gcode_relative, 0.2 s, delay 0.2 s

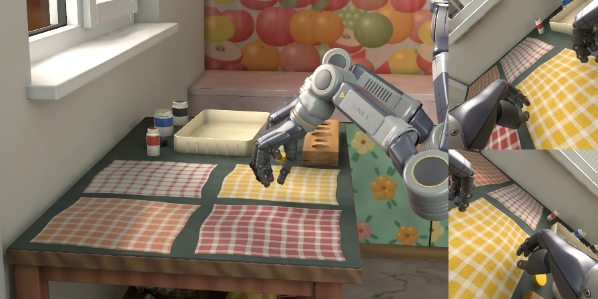R 470 -54 823, 0 6 -100, 100 6 1, 11, tips 11 37 126, 24 59 126, 3 67 127, -13 62 123, -29 62 111. L 478 139 823, 0 -7 -100, -99 14 -1, 10, tips 12 -36 124, 24 -59 128, 4 -64 127, -13 -59 123, -31 -62 112. Base. Camera 400 1603 1278, 12 -96 -26, -99 -13 0

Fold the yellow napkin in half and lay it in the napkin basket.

T1 G91 G1 X-0.1 Y-0.1 Z-2.3 A0.0 B0.0 C0.0 S81.4
T1 M100 (index) -2.7 2.8 -1.2
T1 M100 (middle) 0.5 1.7 -1.1
T1 M100 (little) 0.2 1.6 -0.7
T2 G91 G1 X-0.3 Y0.2 Z-1.4 A0.3 B0.0 C0.0 S80.5
T2 M100 (index) -1.6 -3.2 -1.1
T2 M100 (middle) 0.0 -5.0 -0.8
T2 M100 (ring) 0.4 -3.2 -1.2
T2 M100 (little) 0.9 -4.6 -1.8
